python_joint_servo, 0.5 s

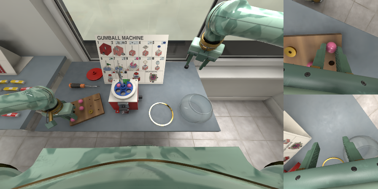R joints 106 51 -95 109 115 -107 -59, 518 -264 228, 18 -11 -98, -50 -87 1, 54. L joints 91 83 -118 124 92 -76 75, 312 385 37, -8 -1 -100, -14 99 1, 23. Torso joints 278. Base. Head 0 60. Camera 158 0 556, 50 0 -86, -1 -100 0
right.servo_j([1.851, 0.895, -1.658, 1.896, 2.014, -1.868, -1.023])
right.gripper.move(0.054)
left.servo_j([1.593, 1.456, -2.055, 2.169, 1.601, -1.320, 1.301])
left.gripper.move(0.023)
torso.move(0.278)
base.move(0.000, 0.000, 0.000)
head.move(-0.007, 1.042)

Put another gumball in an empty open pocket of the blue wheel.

right.servo_j([1.852, 0.896, -1.658, 1.896, 2.015, -1.869, -1.022])
left.servo_j([1.740, 1.375, -1.954, 2.348, 1.824, -1.619, 1.336])
left.gripper.move(0.020)
